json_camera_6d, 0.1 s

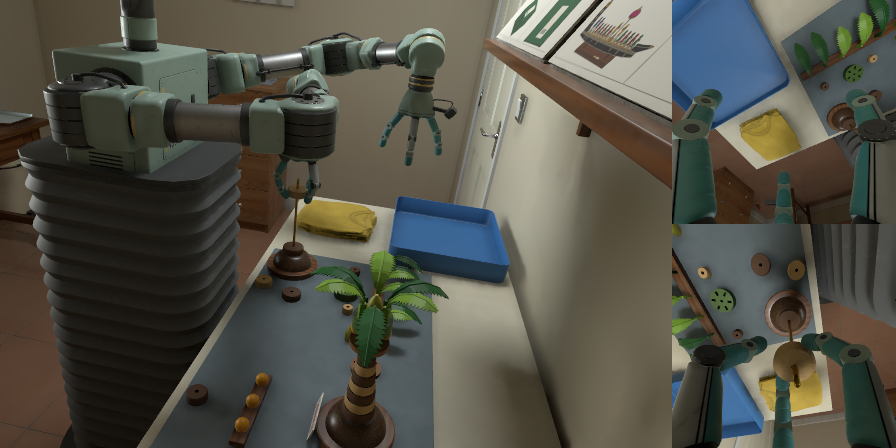R -84 -72 1120, -10 89 44, -57 -41 71, 47, tips 0 -30 146, 29 14 146, -28 14 146. L 184 -183 1182, -10 90 43, -18 41 -90, 142, tips 0 82 147, 71 -41 147, -71 -41 147. Base. Camera 648, 10 -90 -43
{"right": {"position": [-0.084, -0.072, 1.120], "rotation": [-0.813, 0.180, -0.553, -0.573, -0.411, 0.709], "gripper": 0.047, "thumb": [0.000, -0.030, 0.146], "index": [0.029, 0.014, 0.146], "middle": [-0.028, 0.014, 0.146]}, "left": {"position": [0.184, -0.183, 1.182], "rotation": [0.980, 0.164, -0.116, -0.175, 0.410, -0.895], "gripper": 0.142, "thumb": [0.000, 0.082, 0.147], "index": [0.071, -0.041, 0.147], "middle": [-0.071, -0.041, 0.147]}, "base": [0.000, 0.000, 0.000]}

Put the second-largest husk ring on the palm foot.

{"right": {"position": [-0.084, -0.060, 1.125], "rotation": [-0.813, 0.179, -0.554, -0.555, -0.527, 0.644], "gripper": 0.032, "thumb": [0.000, -0.030, 0.146], "index": [0.023, 0.013, 0.145], "middle": [-0.023, 0.013, 0.145]}, "left": {"position": [0.184, -0.183, 1.182], "rotation": [0.979, 0.165, -0.116, -0.175, 0.411, -0.895], "gripper": 0.142, "thumb": [0.000, 0.082, 0.147], "index": [0.071, -0.041, 0.147], "middle": [-0.071, -0.041, 0.147]}, "base": [0.000, 0.000, 0.000]}
